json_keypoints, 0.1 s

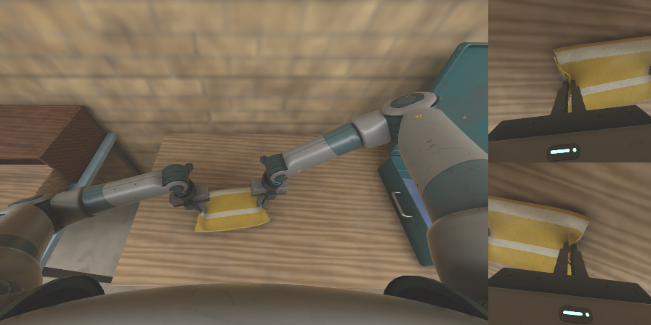R 445 -69 21, -2 13 -99, 13 -98 -13, 8. L 414 169 22, 2 -13 -99, 13 -98 13, 8. Base. Head 0 54. Camera 127 1 749, 59 0 -81, 0 -100 0
{"right": {"points": [446.5, -84.8, 140.3, 442.7, -55.4, 23.2, 446.4, -82.7, 19.5]}, "left": {"points": [412.0, 184.4, 140.9, 415.9, 155.0, 23.8, 412.2, 182.4, 20.1]}, "base": [0.0, 0.0, 0.000], "head": [0.000, 0.941]}

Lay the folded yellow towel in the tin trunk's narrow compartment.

{"right": {"points": [446.1, -85.4, 143.5, 441.9, -56.7, 26.3, 445.3, -82.5, 22.9]}, "left": {"points": [411.1, 184.7, 143.1, 414.7, 156.4, 25.8, 411.3, 181.7, 22.4]}, "base": [-0.1, 0.0, 0.000]}
